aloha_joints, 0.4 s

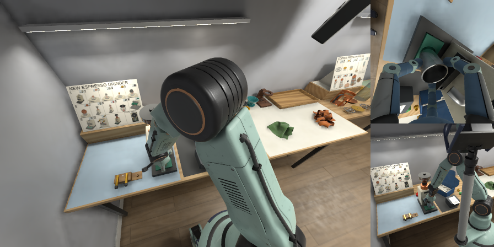R joints -33 28 125 -69 16 101, 409 213 905, 34 -2 -94, 94 -5 34, 50, tips 0 -30 146, 29 17 147, -30 17 147. Torso joints 304. Base. Camera 47 187 1557, 66 -20 -72, -29 -96 0
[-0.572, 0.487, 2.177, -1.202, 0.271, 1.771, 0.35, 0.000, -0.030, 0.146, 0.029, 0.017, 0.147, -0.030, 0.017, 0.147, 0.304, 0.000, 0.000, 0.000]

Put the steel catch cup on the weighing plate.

[-0.567, 0.502, 2.157, -1.158, 0.267, 1.724, 0.25, 0.000, -0.023, 0.144, 0.017, 0.012, 0.143, -0.017, 0.012, 0.143, 0.304, 0.000, 0.000, 0.000]
